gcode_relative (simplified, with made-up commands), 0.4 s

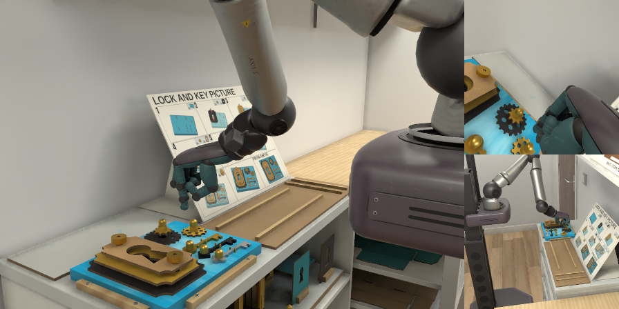R 507 -27 79, 23 6 -97, 94 24 24, 0, tips 21 44 80, 18 46 124, 6 43 74, -10 40 66, -23 39 60. Base. Camera 7 582 346, 53 -82 -22, -84 -55 0

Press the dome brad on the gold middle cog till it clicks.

G91 G1 X-2.3 Y-4.1 Z-26.3 A-0.1 B0.0 C0.5 S0.0
M100 (index) 1.1 -0.7 -0.3
